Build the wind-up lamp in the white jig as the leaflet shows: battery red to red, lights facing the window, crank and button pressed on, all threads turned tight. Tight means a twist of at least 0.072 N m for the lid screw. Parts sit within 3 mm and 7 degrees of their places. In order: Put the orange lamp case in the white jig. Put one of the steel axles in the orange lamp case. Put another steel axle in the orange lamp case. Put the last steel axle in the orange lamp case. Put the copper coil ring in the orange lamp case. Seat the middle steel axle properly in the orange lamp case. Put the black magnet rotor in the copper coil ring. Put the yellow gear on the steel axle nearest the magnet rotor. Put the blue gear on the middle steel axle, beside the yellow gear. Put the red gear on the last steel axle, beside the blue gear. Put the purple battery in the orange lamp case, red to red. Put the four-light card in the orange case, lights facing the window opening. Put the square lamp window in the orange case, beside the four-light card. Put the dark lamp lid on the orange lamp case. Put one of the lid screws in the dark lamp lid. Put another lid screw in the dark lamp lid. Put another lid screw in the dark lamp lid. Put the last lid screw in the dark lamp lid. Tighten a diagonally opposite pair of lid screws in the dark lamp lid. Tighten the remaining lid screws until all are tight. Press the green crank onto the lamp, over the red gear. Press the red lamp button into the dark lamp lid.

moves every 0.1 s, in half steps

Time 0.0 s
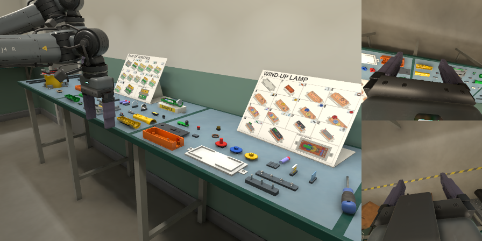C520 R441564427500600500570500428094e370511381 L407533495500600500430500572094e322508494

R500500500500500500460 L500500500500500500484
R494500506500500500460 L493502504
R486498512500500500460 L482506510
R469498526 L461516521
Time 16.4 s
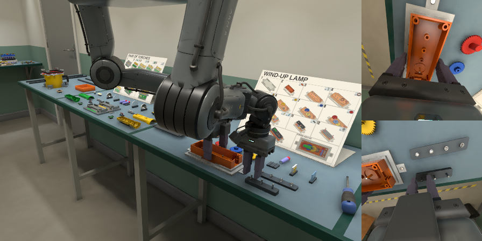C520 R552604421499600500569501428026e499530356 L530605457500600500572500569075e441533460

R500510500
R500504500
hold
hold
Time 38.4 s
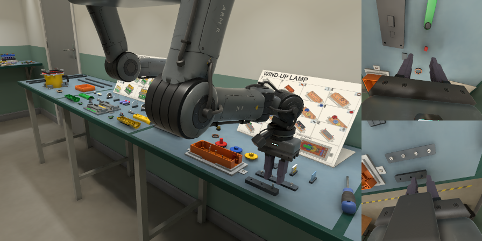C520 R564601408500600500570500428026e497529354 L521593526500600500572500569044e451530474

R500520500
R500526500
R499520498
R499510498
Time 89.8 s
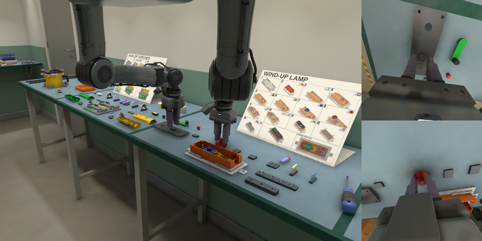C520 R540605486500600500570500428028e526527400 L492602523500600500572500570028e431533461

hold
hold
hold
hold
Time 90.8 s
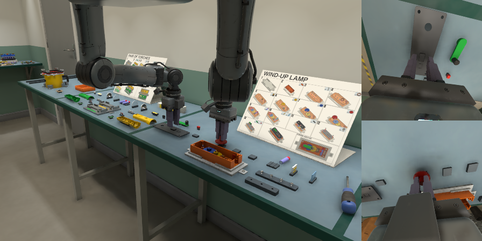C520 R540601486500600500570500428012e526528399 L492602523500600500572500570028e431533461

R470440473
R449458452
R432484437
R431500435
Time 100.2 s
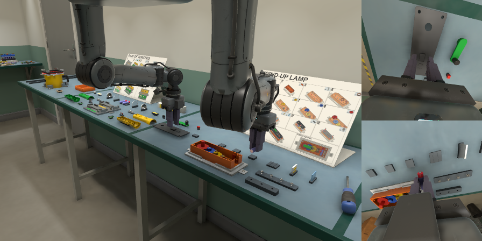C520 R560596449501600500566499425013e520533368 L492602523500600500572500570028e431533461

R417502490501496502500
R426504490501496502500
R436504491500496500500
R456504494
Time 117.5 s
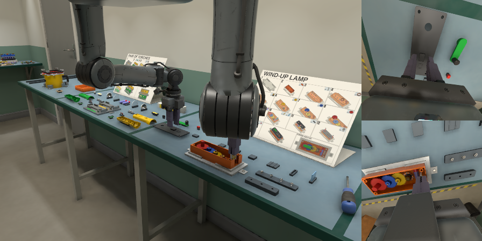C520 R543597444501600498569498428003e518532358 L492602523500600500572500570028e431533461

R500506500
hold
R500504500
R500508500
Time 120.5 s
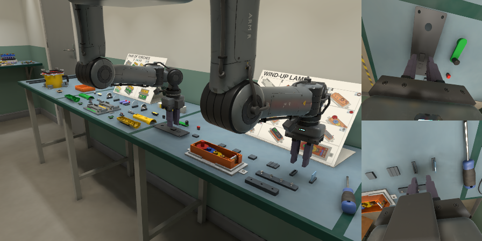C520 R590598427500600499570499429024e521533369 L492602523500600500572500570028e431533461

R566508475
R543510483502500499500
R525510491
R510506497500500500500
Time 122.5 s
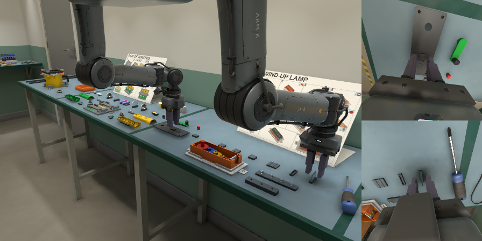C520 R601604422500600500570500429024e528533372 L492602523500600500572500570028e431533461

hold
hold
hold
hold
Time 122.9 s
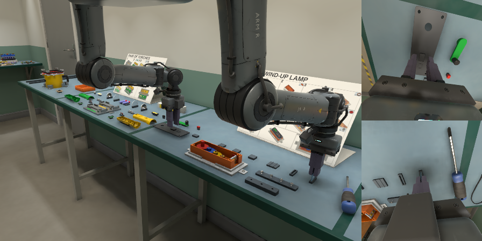C520 R601604422500600500570500429002e528533372 L492602523500600500572500570028e431533461

hold
hold
hold
R500490500
R498478501
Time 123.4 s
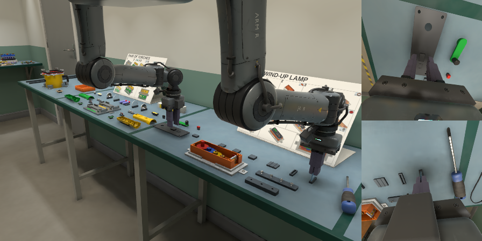C520 R601603422500600500570500429002e528533372 L492602523500600500572500570028e431533461

R487474505
R469472510
R447462520
R429456525
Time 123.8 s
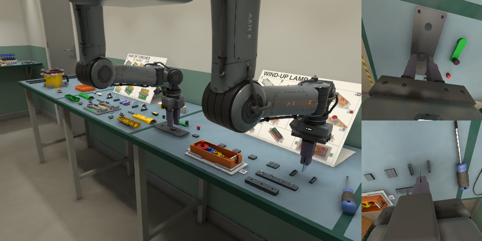C520 R592595426501600500570500429002e522533371 L492602523500600500572500570028e431533461

R421470527
R421488527
R421496527
R421496527
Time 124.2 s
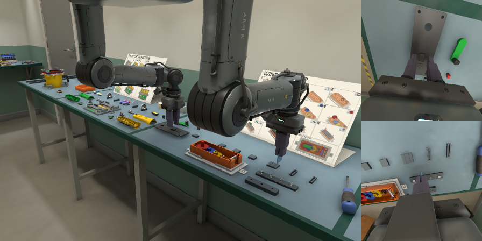C520 R576592431501600500570499429002e515533365 L492602523500600500572500570028e431533461

R421498527
R422498529
R422498529
R424500528
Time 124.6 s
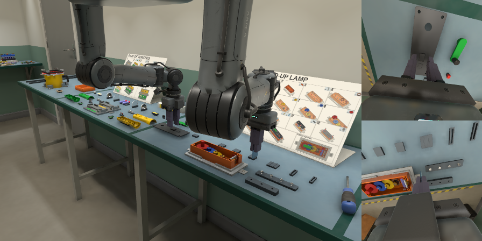C520 R556591438501600500570499429002e513532359 L492602523500600500572500570028e431533461

R431502524
R439504522
R458504516
R477506508
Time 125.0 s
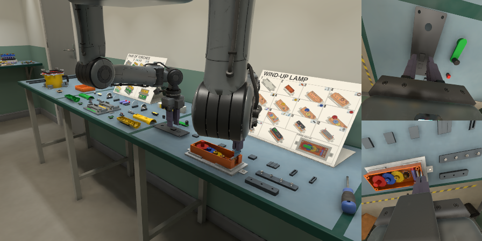C520 R545592442501600500570500429002e515532356 L492602523500600500572500570028e431533461

R490512503
R498520501
R500518500
R500512500
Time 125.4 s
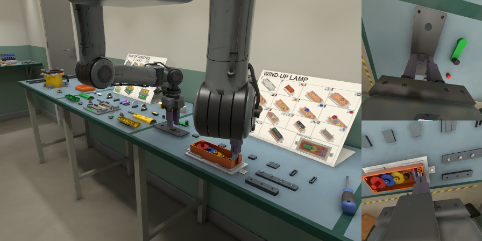C520 R544596442500600500570500429002e515532357 L492602523500600500572500570028e431533461

R500506500
hold
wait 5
R500502500500502500500
R500504500
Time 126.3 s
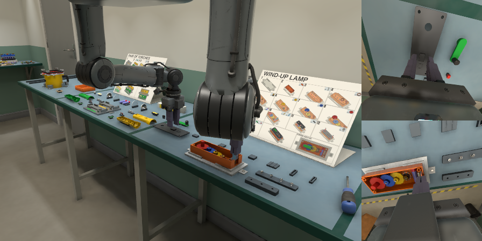C520 R544596442500600500570500428002e515532357 L492602523500600500572500570028e431533461

R500504500
R502504499
R500504500
R500504500
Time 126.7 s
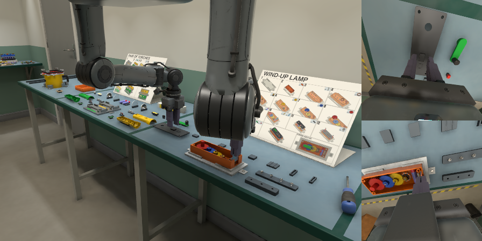C520 R544597442500600500569500428002e516532357 L492602523500600500572500570028e431533461

R500504500
R500504500
R500506500
R500510500
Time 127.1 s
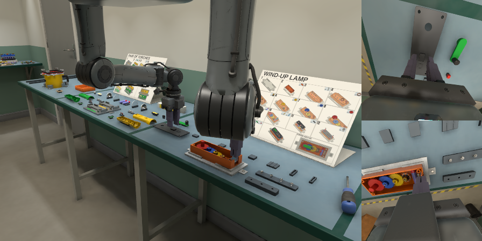C520 R544598442500600500569500428002e516532357 L492602523500600500572500570028e431533461

R500510500
R500506500
R500504500
hold
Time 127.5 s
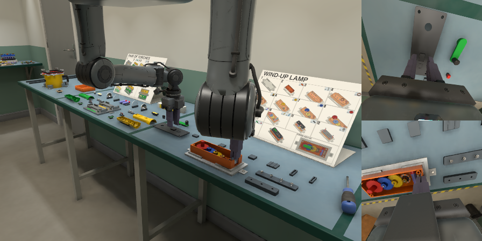C520 R544600442500600500569500428002e516532357 L492602523500600500572500570028e431533461

R500500500
hold
hold
R500500500500500500511
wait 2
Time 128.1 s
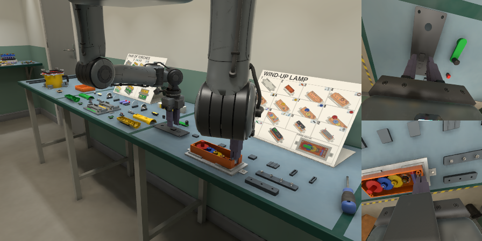C520 R544600442500600500569500428004e516532357 L492602523500600500572500570028e431533461

hold
hold
hold
hold
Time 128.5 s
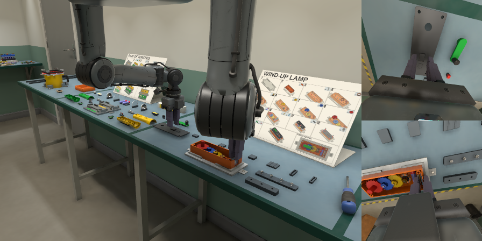C520 R544600442500600500569500428013e516532357 L492602523500600500572500570028e431533461

hold
L500502500
L502512499
L504522498
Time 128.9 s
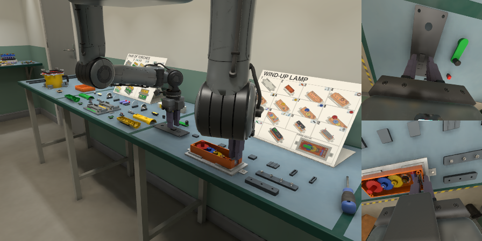C520 R544600442500600500569500428013e516532357 L493604522500600500572500570028e431533461

L502522499
L500516500
L500510500
hold
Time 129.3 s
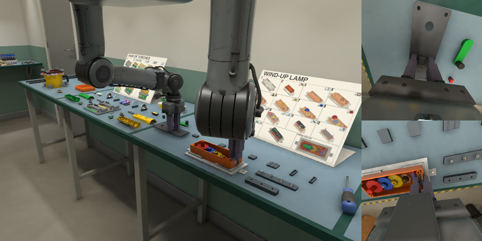C520 R544600442500600500569500428013e516532357 L493608522500600500572500570028e430533463

hold
L500498500500500500472
hold
L500500500
hold
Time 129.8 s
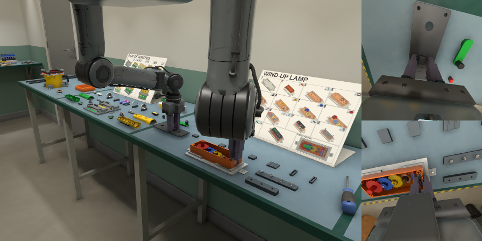C520 R544600442500600500569500428013e516532357 L493607522500600500572500570028e430533463

hold
hold
hold
hold
R509492495500500500513 L500490500
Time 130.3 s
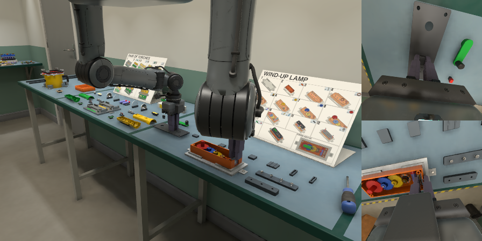C520 R544600442500600500569500428013e516532357 L493607522500600500572500570015e430533463

R518484488 L502480499
R534480479 L509478484
R548478472 L520476466
R558480464 L533468443
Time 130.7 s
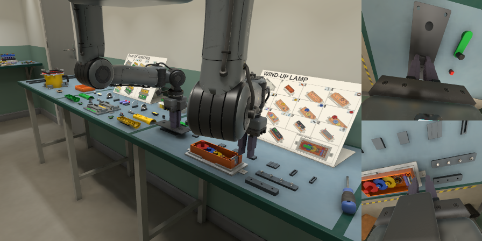C520 R553595437500600500569500428026e513532356 L496602517500600500572500570015e431533460

R561484462 L543460424
R558488464 L547458415
R550492471 L548460417
R534496479 L547476420
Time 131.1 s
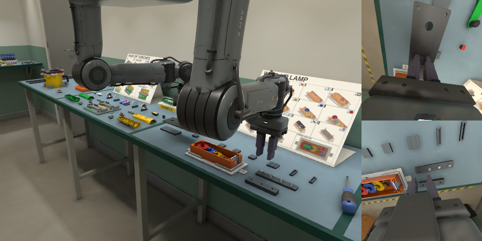C520 R565593429500600500569500428026e510532358 L506593499500600500572500570015e430533454

R519500490 L548492417
R509502495 L548500417
L547500418
L547500418
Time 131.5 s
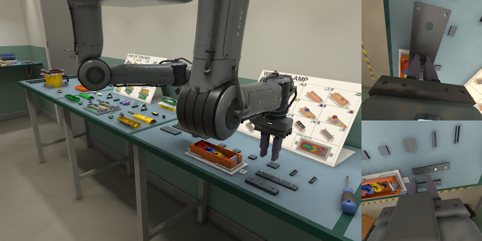C520 R567593429500600500569500428026e510532358 L517592480500600500572500570015e431533455

L548500417
L548502417
L547502420
L544504426
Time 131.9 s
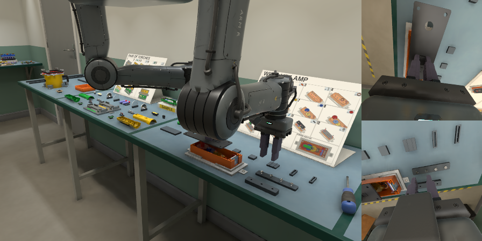C520 R566593429500600500569500428026e510532358 L526593464500600500572500570015e437533457

L538504436499498498500
L526504456
L513504475
L506504490
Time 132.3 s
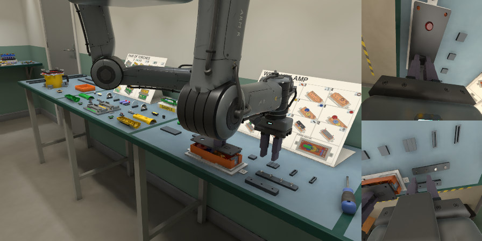C520 R566593429500600500569500428026e510532358 L533594454500600500571500570015e443533457

hold
hold
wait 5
L501502502
L501504502
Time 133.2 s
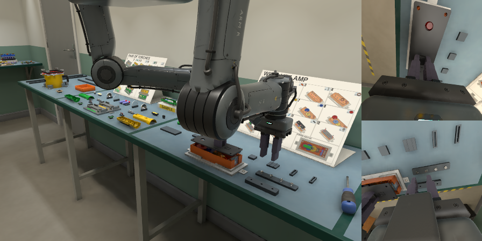C520 R566593429500600500569500428026e510532358 L533594454500600500571500570015e443533457

L501504502
L500504500
L500504500
L500504500
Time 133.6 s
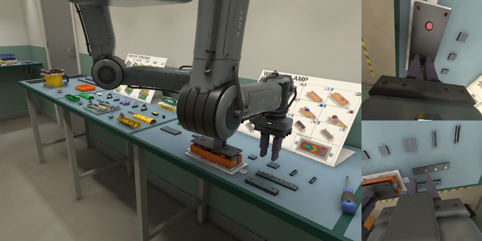C520 R566593429500600500569500428026e510532358 L533595454500600500571500570015e443533458

L500504500
L500506500
L500508500
L500510500
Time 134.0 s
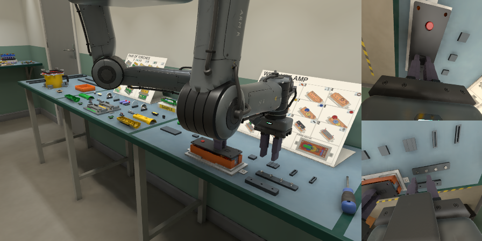C520 R566593429500600500569500428026e510532358 L533597454500600500571500570015e443533458

L500512500
L500510500
hold
L500502500
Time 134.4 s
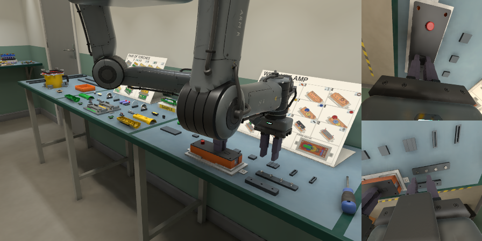C520 R566593429500600500569500428026e510532358 L533599454500600500571500570015e444533459

hold
L500502500
hold
hold
L500502500500500500510
L500502500500500500508
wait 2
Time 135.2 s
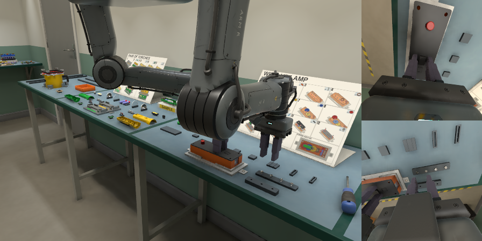C520 R566593429500600500569500428026e510532358 L533599454500600500571500570025e444533459

hold
hold
hold
hold
R496512502 L500492500
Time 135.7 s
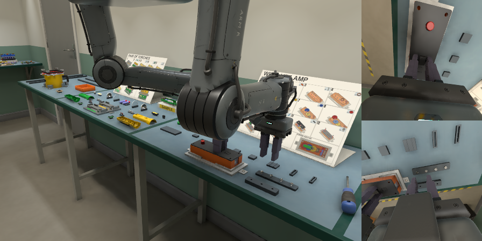C520 R566593429500600500569500428026e510532358 L533599454500600500571500570023e444533459

R494526506 L497482504
R491538509 L489478513
R489542513 L475478525
R490534510 L456482544
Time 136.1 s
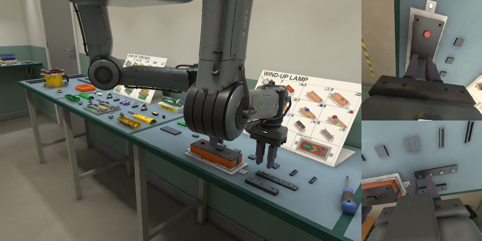C520 R564602431500600500570500428026e512532358 L529594458500600500571500570023e440533458

R494520506 L441486559
R496510502 L436490567
R498502501 L438490566
L438492566
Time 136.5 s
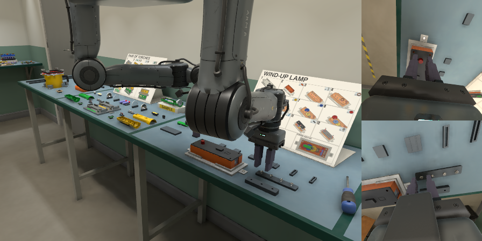C520 R564603431500600500569500428026e513532358 L515592473500600500571500570023e429533454

L436492567
L436494567
L438496566
L438496566
